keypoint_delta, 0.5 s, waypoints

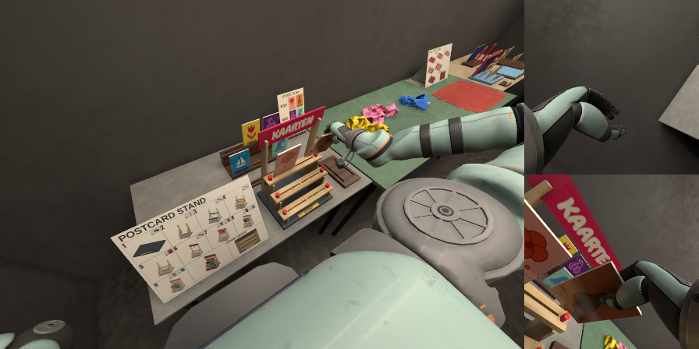R 234 390 488, 0 84 54, -38 -50 78, 4, tips 13 32 105, 20 48 106, 6 48 105. L -571 298 65, -13 86 49, 21 51 -84, 20, tips 12 -23 105, 20 -56 106, 5 -56 106. Base. Head -30 50. Camera 739, 0 77 64, 100 0 0

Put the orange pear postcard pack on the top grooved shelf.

R492561500474486522474487511t500503499i500499500m500498500 L500500501498498503500503495t500500500i500499500 B500500500
